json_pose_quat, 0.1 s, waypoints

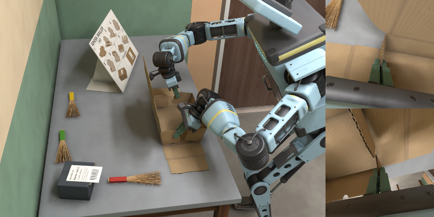R 485 -110 71, -35 -2 -94, 5 -100 0, 4. L 519 157 59, 57 3 -82, 4 -100 0, 3. Base. Camera 691 1309 1062, -8 -80 -60, -100 8 2
{"right": {"position": [0.485, -0.110, 0.071], "rotation": [0.006, 0.984, 0.023, -0.179], "gripper": 0.004}, "left": {"position": [0.519, 0.157, 0.059], "rotation": [0.008, -0.953, -0.020, -0.301], "gripper": 0.003}, "base": [0.000, 0.000, 0.000]}

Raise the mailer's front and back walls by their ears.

{"right": {"position": [0.493, -0.107, 0.058], "rotation": [0.000, 0.986, 0.022, -0.163]}, "left": {"position": [0.517, 0.155, 0.044], "rotation": [0.006, -0.957, -0.016, -0.288], "gripper": 0.004}}
